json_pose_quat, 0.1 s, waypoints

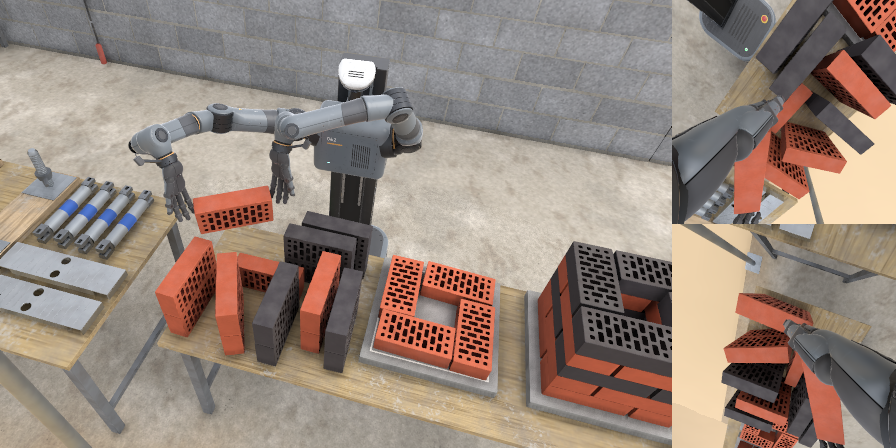R 633 -396 448, 40 86 -31, -7 -31 -95, 28, tips 58 103 74, 33 142 97, 6 153 101, -22 145 96. L 519 -182 443, 89 -22 -40, 39 -7 92, 28, tips 58 -103 74, 33 -143 97, 6 -153 102, -22 -146 95. Base. Camera 1562 209 1455, -68 -12 -72, -21 98 5
{"right": {"position": [0.633, -0.396, 0.448], "rotation": [0.569, -0.796, 0.146, -0.147], "gripper": 0.028, "thumb": [0.058, 0.103, 0.074], "index": [0.033, 0.142, 0.097], "middle": [0.006, 0.153, 0.101], "ring": [-0.022, 0.145, 0.096]}, "left": {"position": [0.519, -0.182, 0.443], "rotation": [0.436, 0.651, 0.525, 0.333], "gripper": 0.028, "thumb": [0.058, -0.103, 0.074], "index": [0.033, -0.143, 0.097], "middle": [0.006, -0.153, 0.102], "ring": [-0.022, -0.146, 0.095]}, "base": [0.000, 0.000, 0.000]}

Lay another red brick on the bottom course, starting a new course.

{"right": {"position": [0.628, -0.381, 0.458], "rotation": [0.594, -0.770, 0.193, -0.132], "index": [0.033, 0.143, 0.096], "middle": [0.006, 0.153, 0.102], "ring": [-0.019, 0.116, 0.119]}, "left": {"position": [0.523, -0.189, 0.454], "rotation": [0.468, 0.601, 0.557, 0.331], "gripper": 0.027, "index": [0.034, -0.143, 0.097], "middle": [0.006, -0.153, 0.101], "ring": [-0.019, -0.116, 0.119]}, "base": [0.014, 0.000, 0.015]}
